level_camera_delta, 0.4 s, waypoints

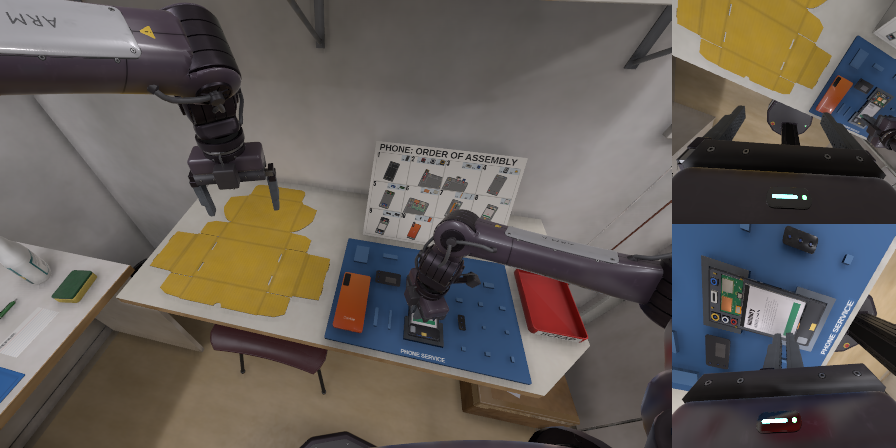R 201 651 301, 0 100 0, 15 0 -99, 6. L -176 363 381, 0 100 0, 99 0 13, 110. Base. Camera 703, 0 74 68, 100 0 0

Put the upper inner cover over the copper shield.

R474500564500428500562 L500502502500500500500 B500500500
